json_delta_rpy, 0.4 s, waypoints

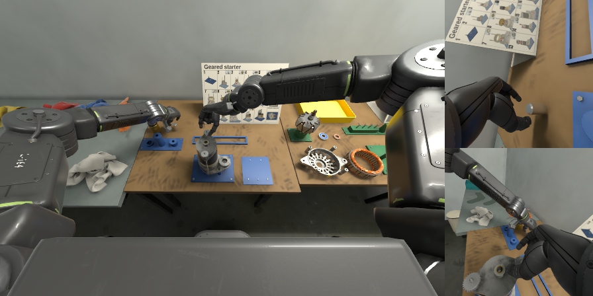R 463 58 241, -35 35 -87, 71 71 -1, 20, tips 12 17 104, 13 62 105, 5 37 62, -8 33 56, -18 33 50. L 665 253 67, 23 29 -93, -79 62 0, 21, tips 13 -16 104, 13 -63 106, 5 -37 63, -8 -34 56, -18 -33 50. Base. Head 0 56. Camera 125 2 629, 56 0 -83, 0 -100 0

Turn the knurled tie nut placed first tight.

{"right": {"position": {"x": 17.9, "y": -2.0, "z": -22.8}, "rotation": {"roll": 0.7, "pitch": 0.2, "yaw": 11.4}, "thumb": {"thumb_x": 0.3, "thumb_y": -0.4, "thumb_z": -0.3}, "index": {"index_x": 0.0, "index_y": -0.1, "index_z": 0.0}, "middle": {"middle_x": 0.0, "middle_y": 0.0, "middle_z": 0.1}, "ring": {"ring_x": 0.0, "ring_y": 0.0, "ring_z": 0.1}, "little": {"little_x": 0.1, "little_y": 0.0, "little_z": 0.0}}, "left": {"position": {"x": 0.3, "y": -0.5, "z": 0.1}, "grip": 0.25, "thumb": {"thumb_x": -0.1, "thumb_y": 0.1, "thumb_z": -0.3}, "index": {"index_x": 0.0, "index_y": 0.2, "index_z": 0.0}, "middle": {"middle_x": 0.0, "middle_y": 0.0, "middle_z": 0.3}, "ring": {"ring_x": 0.0, "ring_y": 0.0, "ring_z": 0.1}, "little": {"little_x": 0.2, "little_y": 0.0, "little_z": 0.0}}, "base": {"forward": 0.1, "left": 0.1, "turn_left": 0.0}, "head": {"pan": 0.0, "tilt": -0.1}}
